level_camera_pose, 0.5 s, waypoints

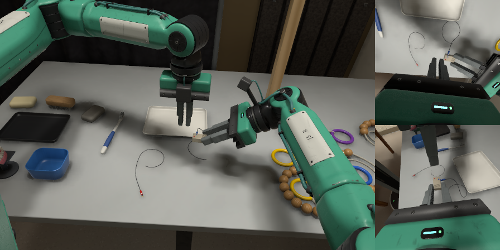R 71 464 531, -81 57 13, 16 0 99, 19. L 11 423 544, 1 100 -4, 99 -1 -12, 7. Camera 572, 3 63 78, 100 -4 0
R518616383419557513516500599019 L503606386501600496599499488007

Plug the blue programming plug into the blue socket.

R506619411422556528532498595000 L494601387501600495599499488030
